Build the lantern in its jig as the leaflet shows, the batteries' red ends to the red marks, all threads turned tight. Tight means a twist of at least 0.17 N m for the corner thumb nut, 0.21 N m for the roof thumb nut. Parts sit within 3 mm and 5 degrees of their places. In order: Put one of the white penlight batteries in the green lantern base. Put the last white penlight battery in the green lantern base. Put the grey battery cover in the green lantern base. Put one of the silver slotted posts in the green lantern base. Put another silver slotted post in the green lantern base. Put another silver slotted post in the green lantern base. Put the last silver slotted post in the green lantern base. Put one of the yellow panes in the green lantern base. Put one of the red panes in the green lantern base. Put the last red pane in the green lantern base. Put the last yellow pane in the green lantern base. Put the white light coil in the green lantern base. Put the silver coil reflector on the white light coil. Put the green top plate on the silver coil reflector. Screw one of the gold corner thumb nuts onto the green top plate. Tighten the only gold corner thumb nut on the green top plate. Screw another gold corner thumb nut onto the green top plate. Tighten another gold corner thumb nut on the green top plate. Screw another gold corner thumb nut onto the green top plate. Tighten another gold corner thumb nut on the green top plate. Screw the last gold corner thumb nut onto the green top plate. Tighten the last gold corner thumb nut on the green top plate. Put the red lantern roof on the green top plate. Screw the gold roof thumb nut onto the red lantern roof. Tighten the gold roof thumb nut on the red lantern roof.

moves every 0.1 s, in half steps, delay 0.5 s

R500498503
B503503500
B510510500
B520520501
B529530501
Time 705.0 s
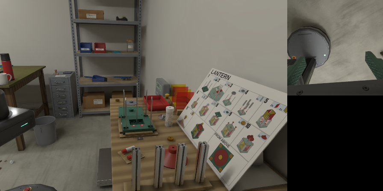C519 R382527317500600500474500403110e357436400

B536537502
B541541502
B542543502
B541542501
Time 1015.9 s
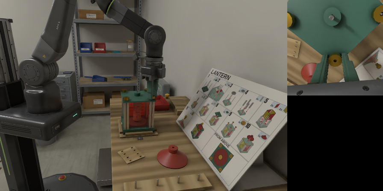C519 R512561425500600500563500578024e441446446

R499502501500610500500
R499502501500610500500
R499502501500610500500
R499502501500608500500
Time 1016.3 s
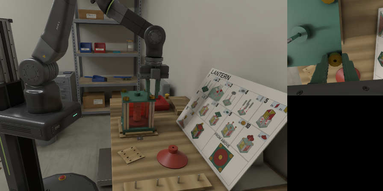C519 R512561425500600500600500507024e441446446

R499502501500608500500
R499502501500610500500
R500502500500610500500
R500502500500610500500
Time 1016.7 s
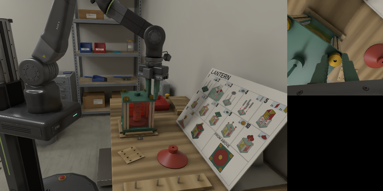C519 R512561425500600500572500431024e441446446

R500502500500610500500
R500502500501610499500
R500502500501610499500
R499502499500610500500
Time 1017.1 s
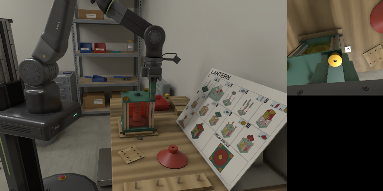C519 R512561425500600500488500401024e441446447

R499502499500610500500
R499502499500610500500
R499502499500610500500
R497502500500610500500
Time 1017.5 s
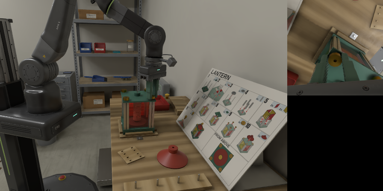C519 R512561425500600500425500434024e441446446

R497502500500610500500
R497502500500610500500
R497502500500610500500
R497502500500602500510
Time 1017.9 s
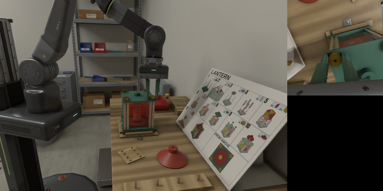C519 R512561425500600500401500510024e441446446

R497502500500564500508
R497502500500524500500
hold
hold
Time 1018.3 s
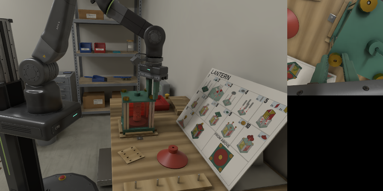C519 R512561425500600500440500580024e441446446

hold
hold
hold
hold
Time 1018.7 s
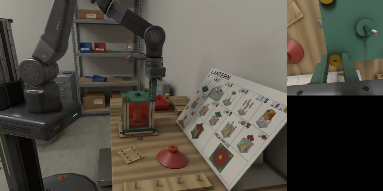C519 R512561425500600500486500599027e441446446

hold
R497496500500454500500
R497496500500406500500
R499496501500392500500
R500498500500392500500
R499498499500390500500
R497498500500390500500
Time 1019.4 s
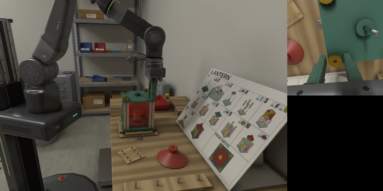C519 R512561425500600500481500598032e441446446

R497498500501392499500
R497500500501392499500
R497500500500390500500
R499498501500390500500
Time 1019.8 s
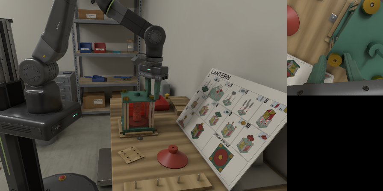C519 R512561425500600500415500553032e441446446

R499498501500392500500
R497498500499392499500
R497498500499390499500
R497498500500390500500
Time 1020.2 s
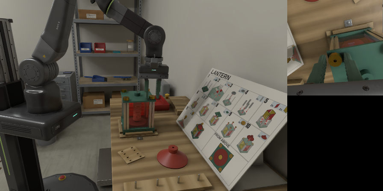C519 R512561425500600501401500484032e441446446

R499500499500392500500
R499500499500392500500
R497498500500392500500
R499498501500392500500
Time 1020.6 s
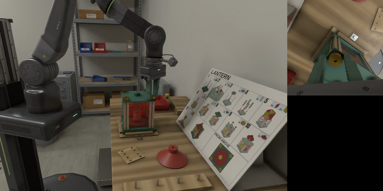C519 R512561425500600500446500416032e441446447

R499498501500390500500
R497500500500390500500
R497498500501392499500
R497498500500392497500
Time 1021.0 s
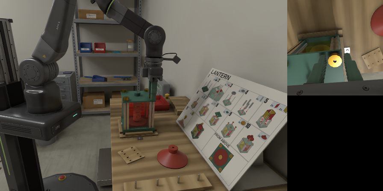C519 R512561425500600500526500403032e441446446

R499498499499390499500
R497498500500390500468
R499500501500392500500
R497500500500398500500
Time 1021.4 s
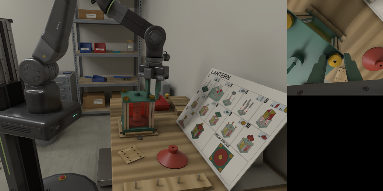C519 R512561425500600500593501463032e441446446

R497498500500434500500
R499498499501480499500
R500498500500538497500
R500498500500586500500
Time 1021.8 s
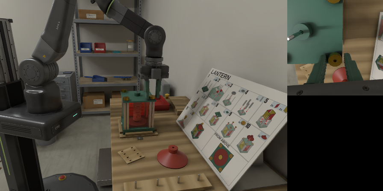C519 R512561425500600500594500534032e441446446

R497498500500606500500
R499498501500610500500
R499498501500610500500
R499498501500610500500
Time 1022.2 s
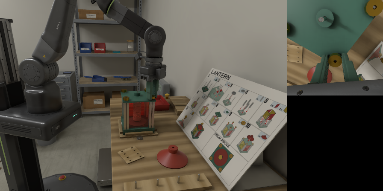C519 R512561425500600501567500575023e441446446

R499498501500610500500
R499498501500610500500
R499498501500610500500
R499498501500610500500
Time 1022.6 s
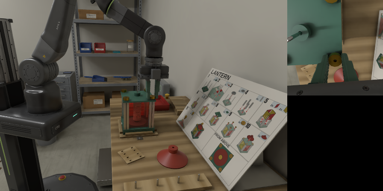C519 R512561425500600500599500511022e441446446

R499498501501610501500
R499498501501610501500
R500498500500610500500
R500498500500610500500
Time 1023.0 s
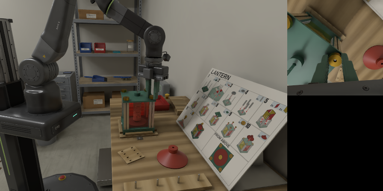C519 R512561425500600500575500433022e441446446

R500498500500610500500
R500498500500610500500
R500498500500608500500
R500498500500608500500
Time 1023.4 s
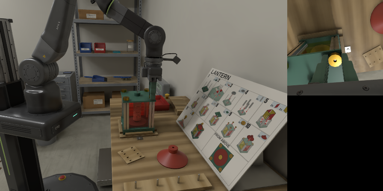C519 R512561425500600500500500400022e441446446

R499498499500610500500
R499498499500610500500
R499498499500610500500
R499498499500610500500
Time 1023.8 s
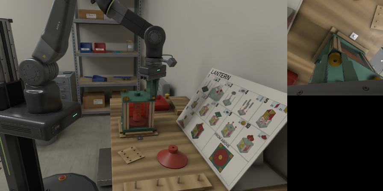C519 R512561425500600500426500433022e441446446

R497498500500610500500
R497498500500610500500
R497498500500610500500
R497498500500602500510
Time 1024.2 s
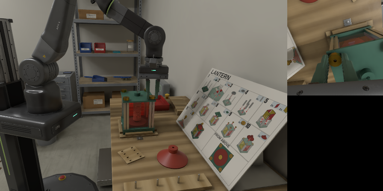C519 R512561425500600500400500509022e441446446

R497498500501564501500
hold
R497498500500504500500
hold
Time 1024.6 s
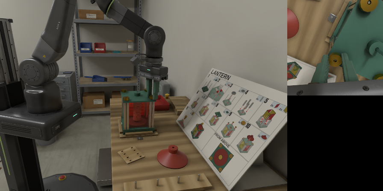C519 R512561425500600500440500580022e441446446

hold
hold
hold
R497498500500452500500
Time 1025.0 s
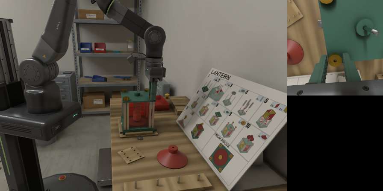C519 R512561425500600500486500599032e441446446

R497498500500406500500
R499498501500392500500
R499498501500392500500
R497498500501392499500
R499498499501390499500
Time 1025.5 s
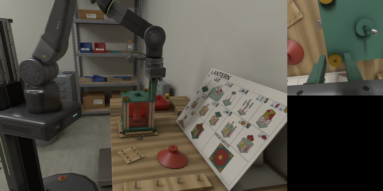C519 R512561425500600500472500596032e441446446

R499500499499390499500
R497500500499392499500
R497498500500392500500
R497498500500390500500
